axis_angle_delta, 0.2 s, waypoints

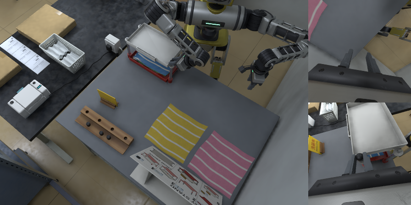R 309 -178 203, -33 -64 -69, -89 46 0, 21. L 385 222 212, 0 0 -100, -100 -1 0, 41. Base. Camera 1080 -139 1236, -44 -8 -89, -17 99 -1

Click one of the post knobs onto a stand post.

right position: 0.0 0.0 -0.3; rotation: 0.49 -0.42 0.77 0.1; gripper: 0.0
left position: -0.1 0.0 0.0
base: 0.0 0.0 0.0
